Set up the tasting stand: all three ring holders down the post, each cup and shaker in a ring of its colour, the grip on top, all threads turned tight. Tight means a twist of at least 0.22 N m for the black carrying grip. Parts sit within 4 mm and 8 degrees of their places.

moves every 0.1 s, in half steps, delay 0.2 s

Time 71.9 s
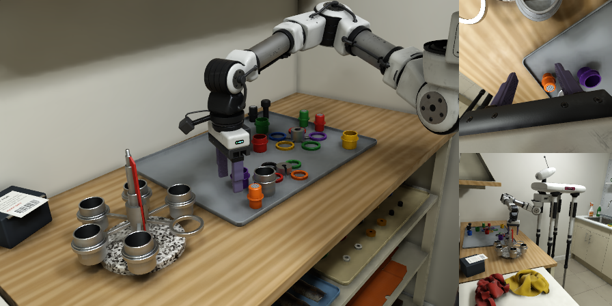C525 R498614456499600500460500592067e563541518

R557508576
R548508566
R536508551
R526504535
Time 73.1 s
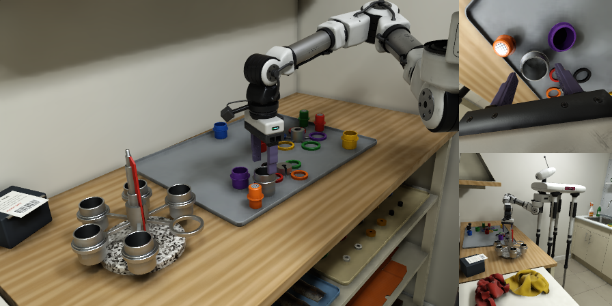C525 R517620481500600500460500592067e592543528

R498518499
R500510500
hold
hold
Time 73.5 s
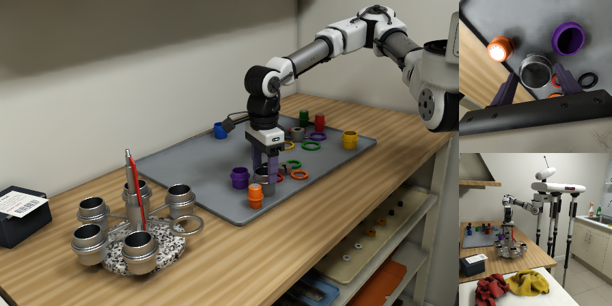C525 R517625480500600500460500592063e591546529

hold
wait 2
R498472499
R497442495
R490422484
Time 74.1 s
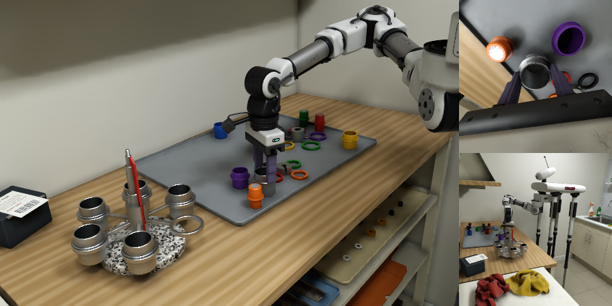C525 R517625481500600500460500592051e591547529

R481420472
R468432457
R458450444e434498486
R444468428e410522485
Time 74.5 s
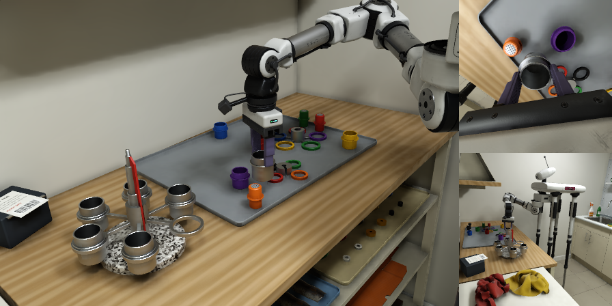C525 R515611478500600500460500592051e590540526

R436480416e396518474
R431490410e393500459
R431496407
R431500407
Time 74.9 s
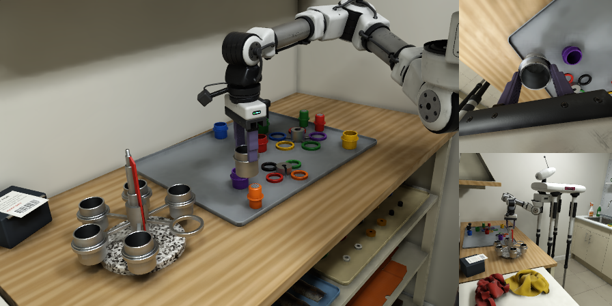C525 R504603463500600500460500592051e573541522

R431502410
R438502418
R447504428499500502500
R456504443
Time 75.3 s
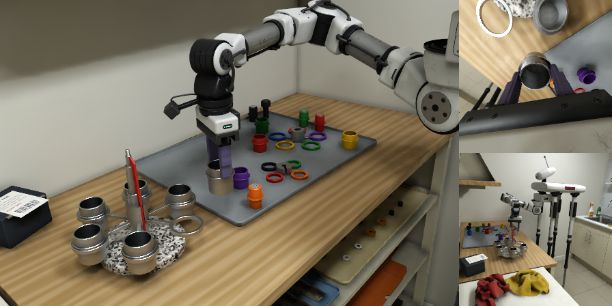C525 R489603444500600500460500592051e551540510

R463506453
R471504462
R476504469
R481502475
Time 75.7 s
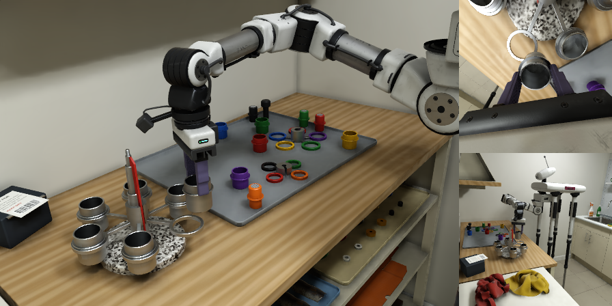C525 R480604431500600500460500592051e539541499

R485502480
R488502486
R491500488
R495500493
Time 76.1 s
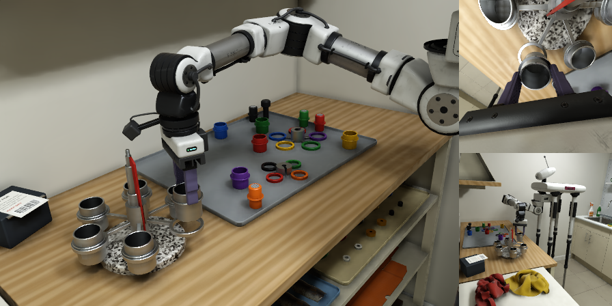C525 R475605426500600500460500592051e535541494

hold
hold
hold
R500506500
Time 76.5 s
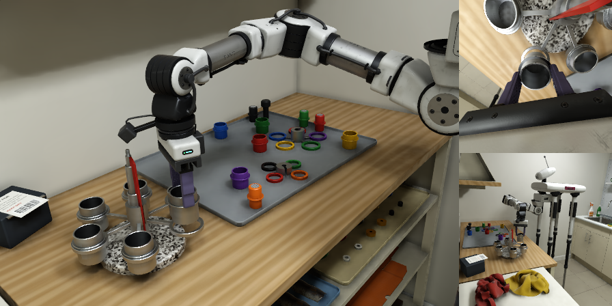C525 R474605424500600500460500592051e534542492

R500514500
R500520500
R500520500
R500520500
R501518498
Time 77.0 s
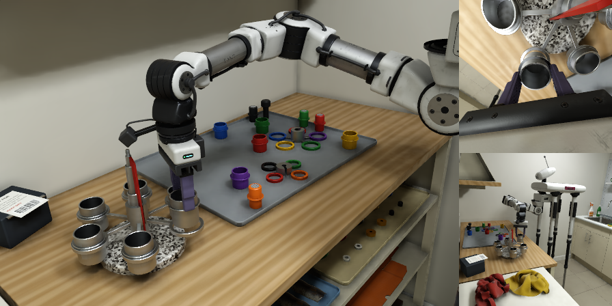C525 R474607424500600500460500592051e533543493

R501512498
hold
hold
hold
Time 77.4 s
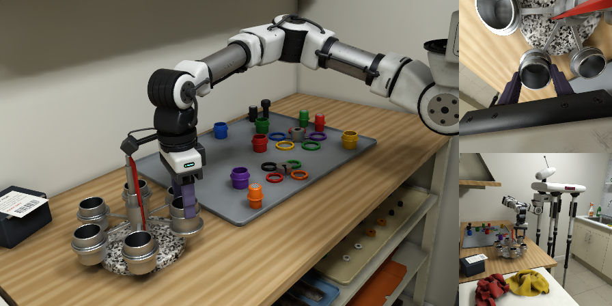C525 R474611424500600500460500592051e533545493

R499514502
R499528502
R500534500
R500528500500500500513
R500518500
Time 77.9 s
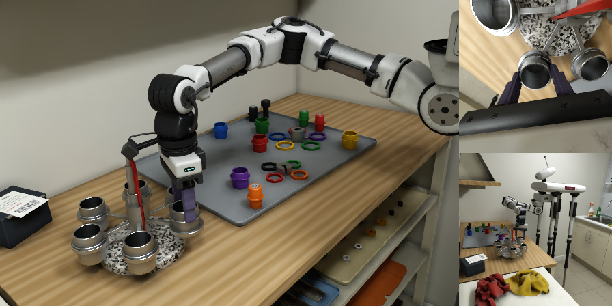C525 R474614424500600500460500592051e533546493

R500508500
R500502500
hold
hold
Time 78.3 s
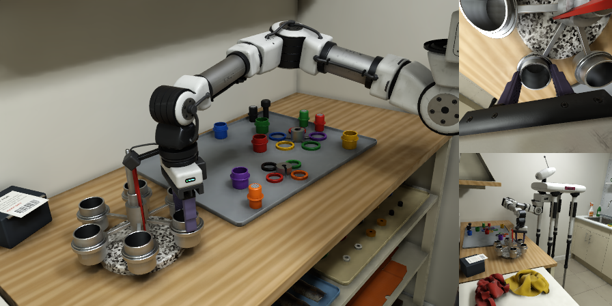C525 R474618424500600500460500592051e532548493

hold
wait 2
R502476501
R505452507
R516448531
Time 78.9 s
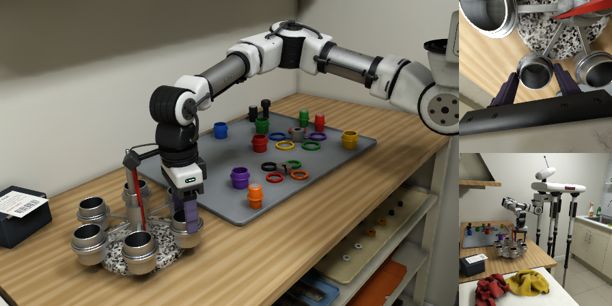C525 R474618424500600500460500592064e532548493

R529462556
R542482582
R553496595
R556504600
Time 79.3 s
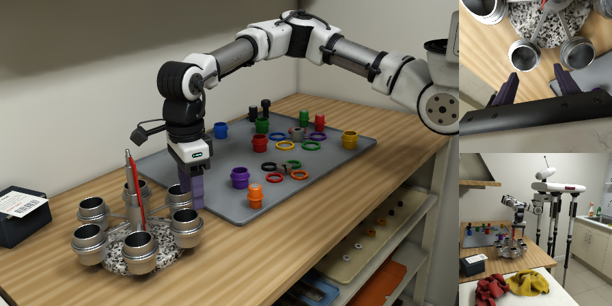C525 R478608432499600500460500592064e537543498

R555506602
R555506602
R556506603
R556506600
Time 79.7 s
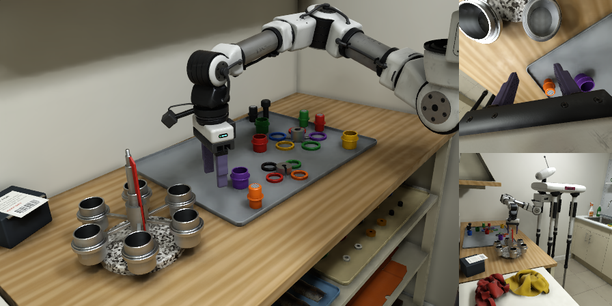C525 R490609453499600500460500592064e554542513

R556508600501500498497
R555508602
R556508603
R558506601500500500500
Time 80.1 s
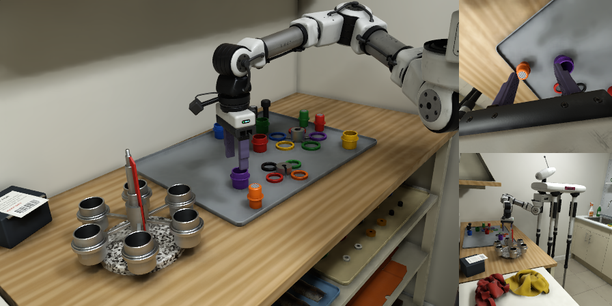C525 R500610472500600500460500592064e574543523

R556506600
R555506602e590518512
R555506602
R555506602
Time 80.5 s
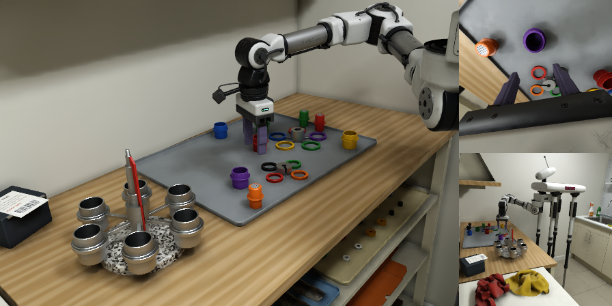C525 R513612496499600500460500592061e595545529

R556506600
R558508601501500498497
R556508600
R555508602
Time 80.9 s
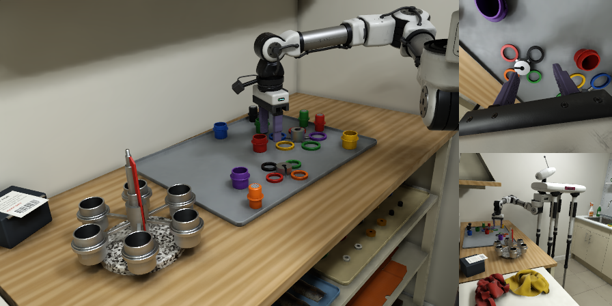C525 R525613517499600500460500592061e613549530

R555508602
R556510600
R554510599
R551508591500500500500
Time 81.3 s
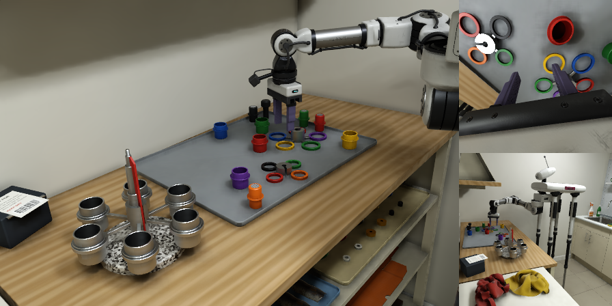C525 R536615538500600500460500592058e625551528

R544508580
R533506562
R523504541
R512502520
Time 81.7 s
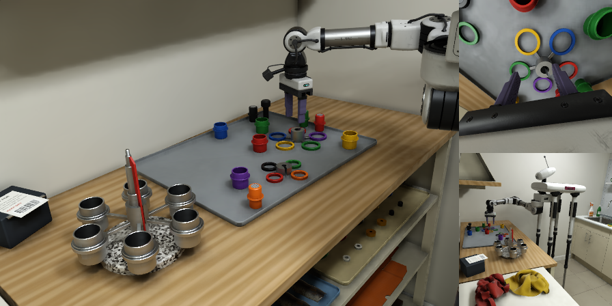C525 R546617557500600500460500592058e631554527

hold
hold
R500500500
R499504502
R499522502
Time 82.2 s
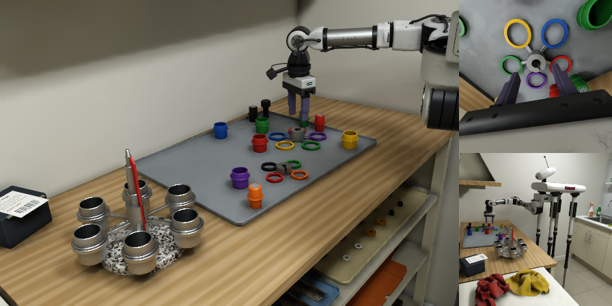C525 R548617560500600500460500592058e632555526

R499544502
R500554500
R500552500
R500542500
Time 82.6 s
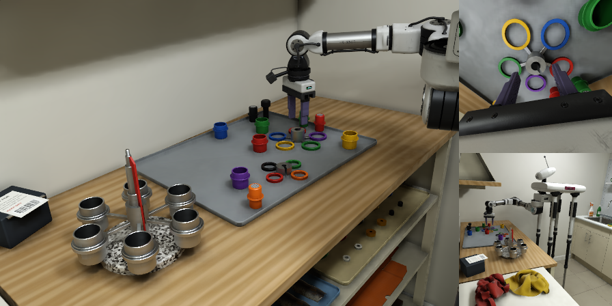C525 R548622561500600500460500592058e632557527

R500532500500500500471
R500520500
R500510500
hold
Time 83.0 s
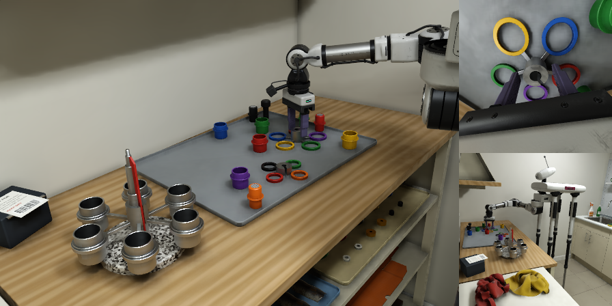C525 R548631561500600500460500592058e632561527

hold
R500500500
hold
hold
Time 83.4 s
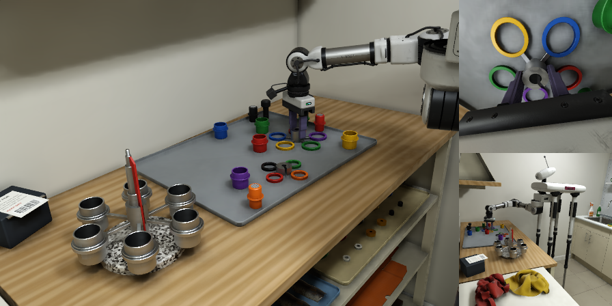C525 R548632561500600500460500592041e632562528

hold
R498472499
R493444492500502500500
R481426475500508500500
R466424456500514500500
R451430436500522500500
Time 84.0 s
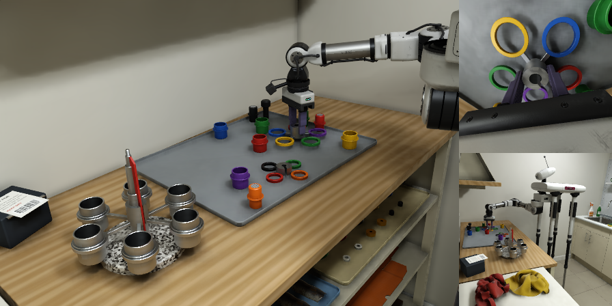C525 R548627560500600500460500592041e632559527

R441440423500530500500
R434450415500534500500
R431458413500534500500e447474506
R431460410500534500500e442476505
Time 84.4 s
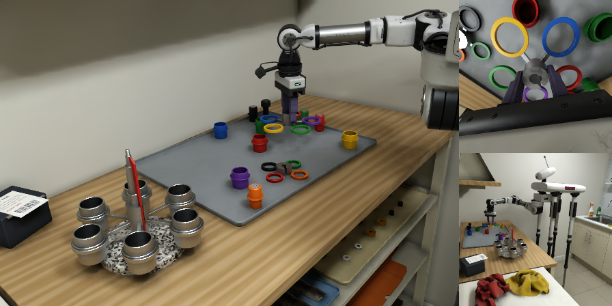C525 R539612548500600500475500597041e627550527

R432460411500534500500e438468502
R431458410499534502500e434460496
R431460413499534502500
R431460413500534500500
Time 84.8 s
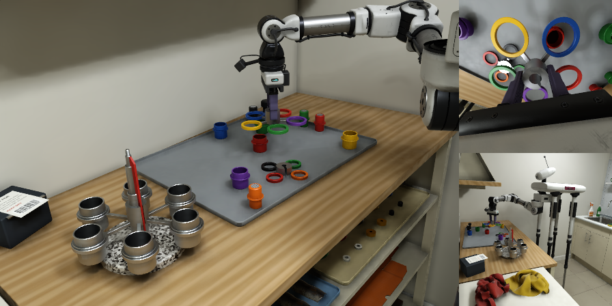C525 R524604529500600501500499600041e615544528

R431460413500534500500e418494497
R432458411499534502500e417500496
R431460413499534502500e416490487
R431458413500534500500e410494482
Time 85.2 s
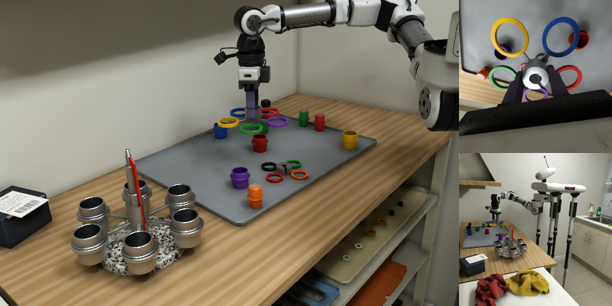C525 R510595511500600501525499597041e599537527

R432460411500534500500e409494477
R432462411500534500500
R432460411499534502500
R432458411499534502500e408496458
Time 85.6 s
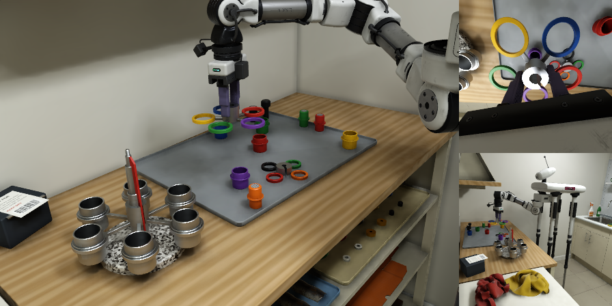C525 R496587492500600500548500588041e580536523

R431460413500534500500e406502454
R430468412498534499500
R429470409500534500500
R431476407499534502500
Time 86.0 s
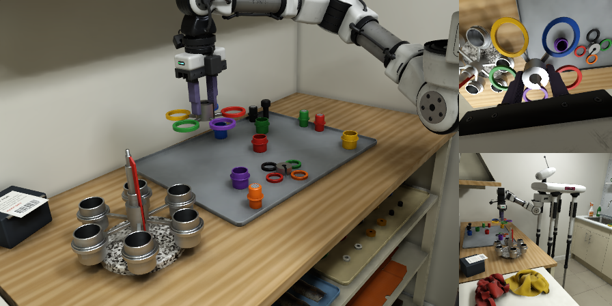C525 R483580476500600500566500575041e562534514

R429482409499534502500
R431492413500532500500
R436498416500530500500
R446500429502524501500
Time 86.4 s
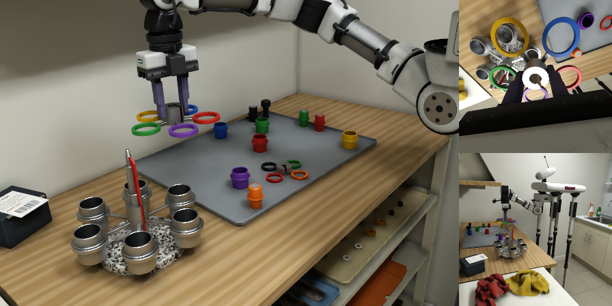C525 R467574455500600499584500554041e545530498

R456502445500520503500
R468504460499514502500
R474506469500510500500
R480504474
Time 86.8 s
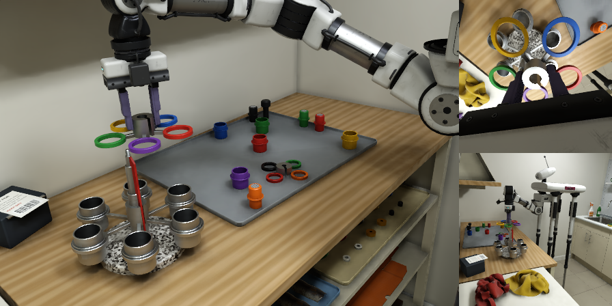C525 R455574440500600500593500538041e533530483

R486502479
R490500484
R490500490
R493500492
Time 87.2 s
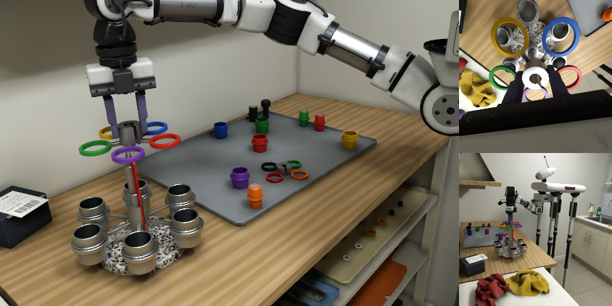C525 R451575434500600500594500533041e529531477

hold
hold
hold
R499504502
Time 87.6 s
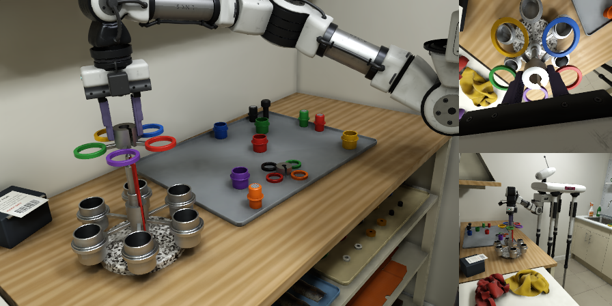C525 R449575432500600500594500533041e528532474

R496512502500502503500
R496520502
R499522502
R500526500
R500528500
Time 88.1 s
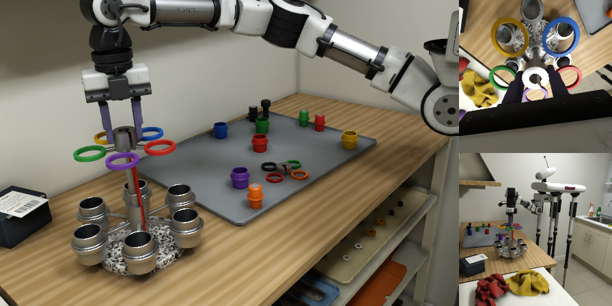C525 R449577432499600500595501533041e528533475

R500526500
R500520500
R500516500
R500516500
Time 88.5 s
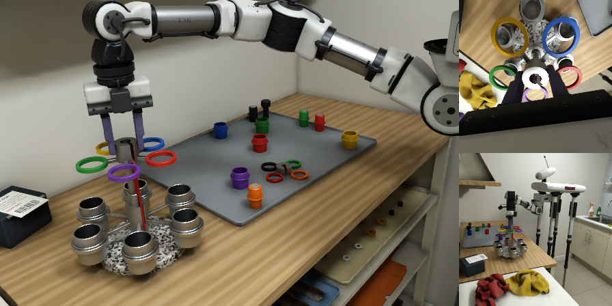C525 R449583432499600500594501533041e527535477

R500516500
R501518498
hold
hold
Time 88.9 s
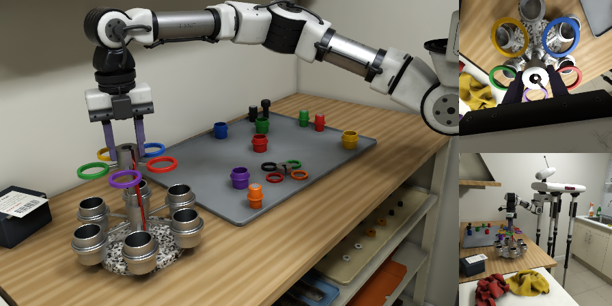C525 R449585432498600500595502533041e527536478

R500510500
R500502500
R501492498
R501486498
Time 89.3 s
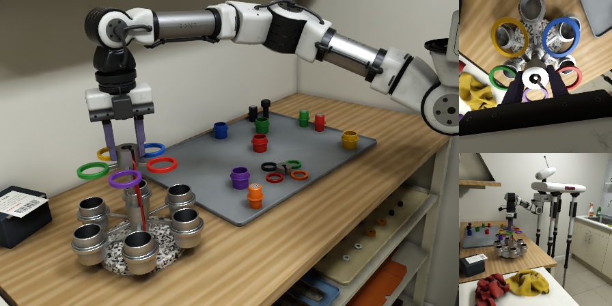C525 R449585432498600500595502533041e527536478

R501486498
R500492500
hold
hold
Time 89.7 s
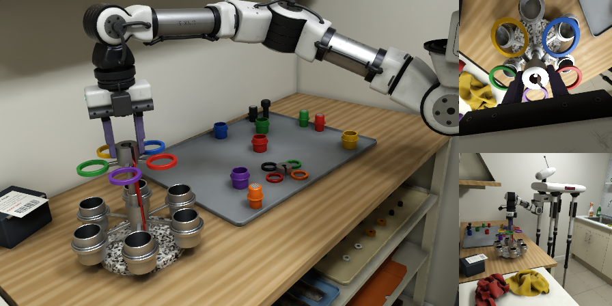C525 R449584432499600500594501533041e527535477

R500504500
R500510500
R500514500
R500514500
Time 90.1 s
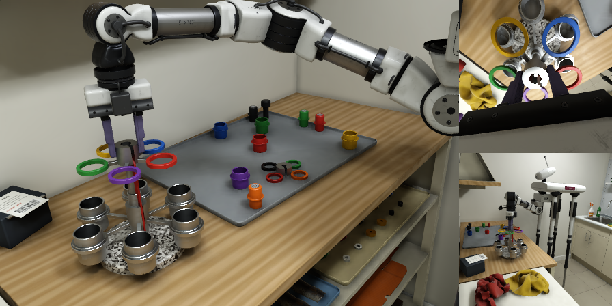C525 R449584432499600500594501533041e527535477

R500514500
R499516502
hold
R500502500
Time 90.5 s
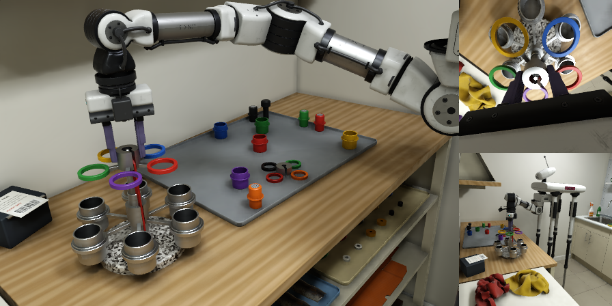C525 R449587432499600500594501533041e527536478

hold
hold
R499514502
R499530502
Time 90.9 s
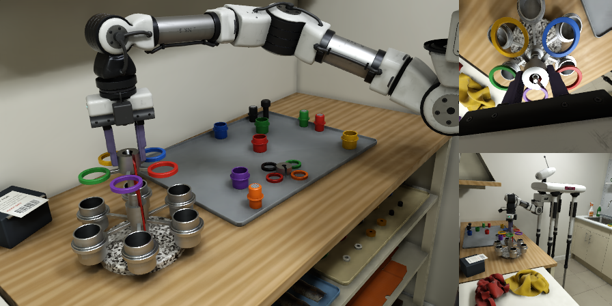C525 R449588432499600500594501533041e527537478

R497540500
R497540500
R497538500
R499532502502500501513
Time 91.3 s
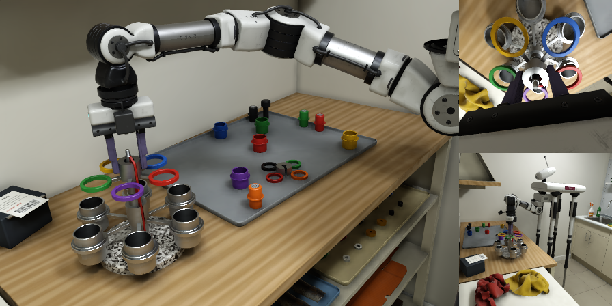C525 R449593432499600500594501533041e527539479

R497520500
R497510500
R497504500
hold
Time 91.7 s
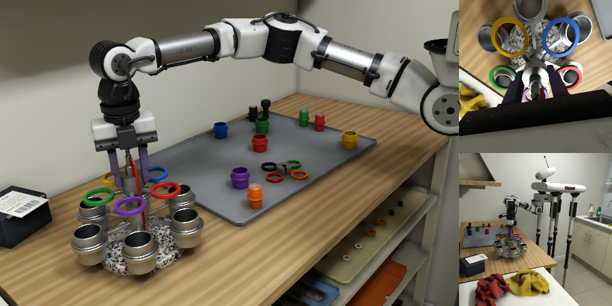C525 R449599432499600501594501533041e526542480

hold
hold
hold
hold
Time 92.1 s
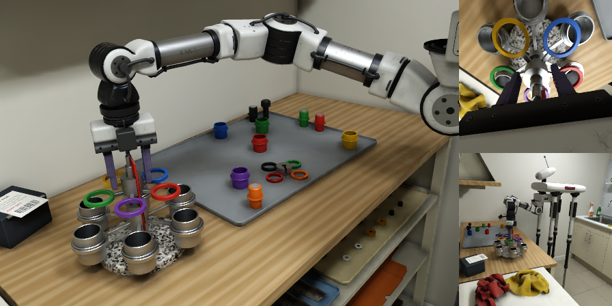C525 R449600432499600501594501533054e526542480

R500480500
R501456498
R501438498
R502430501
R502428504
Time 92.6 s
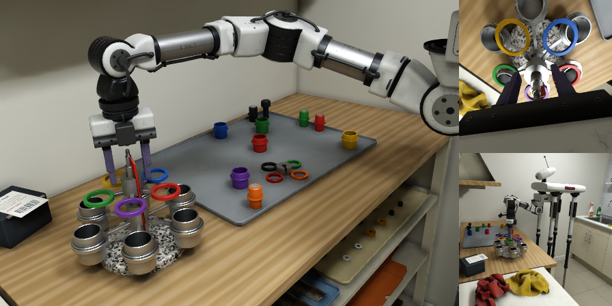C525 R449596432499600501594501533054e526540479

R504432511
R511456534
R518482565
R523510590503500500500
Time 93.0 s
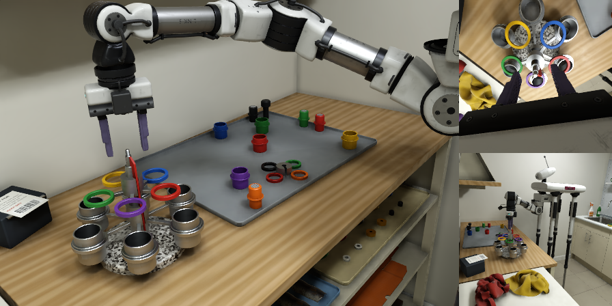C525 R449581433498600501594501533054e528534477

R526526599504498501500
R528534603506498502500
R530534605504498501500
R530536605504498501500
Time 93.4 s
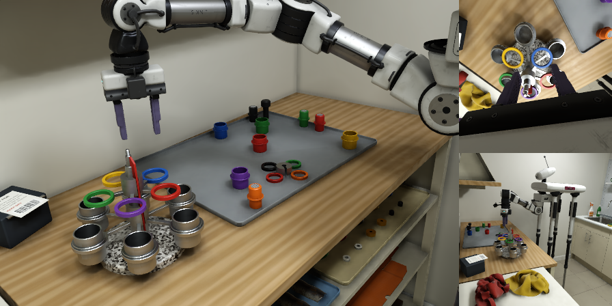C525 R453582450498600503594501533054e535533489

R530536605504498501503e547518560
R530536605506498502500
R528534606
R527536605504498501500
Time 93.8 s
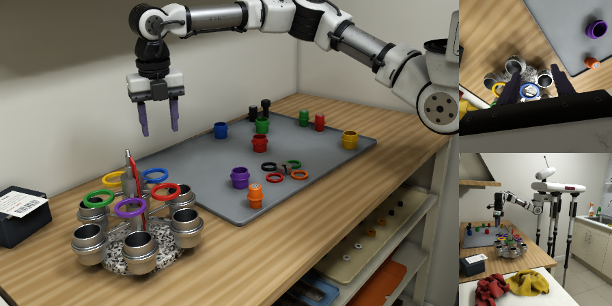C525 R460589472497600506594501535054e545535502

R528536603504498501500
R530536605506498502500
R530536605506500502500
R530536605504500501500
